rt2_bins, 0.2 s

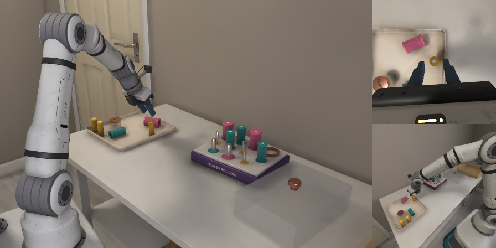R 541 358 112, 47 14 -87, 27 -96 0, 38. Camera -99 -916 676, 49 77 -40, 84 -54 -1

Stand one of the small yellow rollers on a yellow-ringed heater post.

0 128 128 126 128 128 128 167
